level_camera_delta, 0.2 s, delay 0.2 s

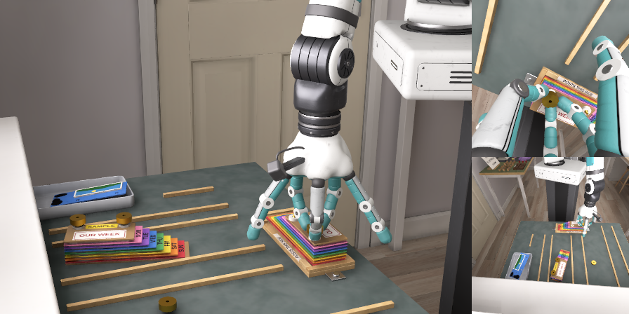R 118 435 895, 0 100 0, 9 0 100, 19, tips 0 -17 146, 90 -29 145, 11 14 146, -10 15 146, -99 -33 140. Base. Camera 1264, 0 34 94, 100 0 0

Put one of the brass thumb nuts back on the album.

R500501500500541500502t500499500i500500500m500501500r500501500l499500499 B500500500
